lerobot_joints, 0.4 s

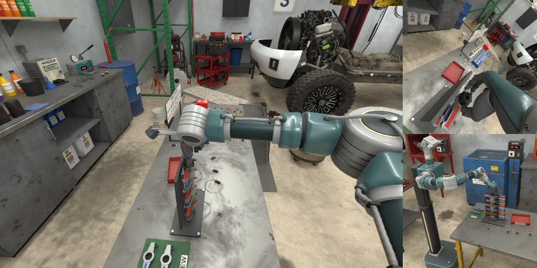R joints 103 23 -101 96 65 -70 74, 601 40 1106, 1 0 -100, 99 11 1, 41, tips 15 19 124, 24 75 126, 6 75 125, -10 40 66, -21 39 59. Torso joints 763. Base. Camera 144 -4 1505, 84 0 -55, 0 -100 0
{"j1.pos": 103.3, "j2.pos": 22.8, "j3.pos": -100.6, "j4.pos": 96.1, "j5.pos": 65.5, "j6.pos": -70.1, "j7.pos": 74.0, "grip.pos": 42, "thumb_x.pos": 15.1, "thumb_y.pos": 19.1, "thumb_z.pos": 123.9, "index_x.pos": 23.8, "index_y.pos": 74.9, "index_z.pos": 125.6, "middle_x.pos": 5.8, "middle_y.pos": 74.7, "middle_z.pos": 125.5, "ring_x.pos": -9.7, "ring_y.pos": 40.5, "ring_z.pos": 65.8, "little_x.pos": -21.0, "little_y.pos": 39.4, "little_z.pos": 59.3, "t1.pos": 762.9, "forward.pos": 0.0, "left.pos": 0.0, "turn_left.pos": 0.0}

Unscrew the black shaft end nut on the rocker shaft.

{"j1.pos": 104.0, "j2.pos": 6.6, "j3.pos": -102.5, "j4.pos": 80.0, "j5.pos": 72.8, "j6.pos": -99.6, "j7.pos": 117.5, "grip.pos": 43, "thumb_x.pos": 15.1, "thumb_y.pos": 19.1, "thumb_z.pos": 123.9, "index_x.pos": 23.9, "index_y.pos": 75.2, "index_z.pos": 125.7, "middle_x.pos": 5.8, "middle_y.pos": 74.7, "middle_z.pos": 125.5, "ring_x.pos": -9.8, "ring_y.pos": 40.5, "ring_z.pos": 65.8, "little_x.pos": -20.8, "little_y.pos": 39.5, "little_z.pos": 59.5, "t1.pos": 762.5, "forward.pos": 0.2, "left.pos": 0.0, "turn_left.pos": 0.0}
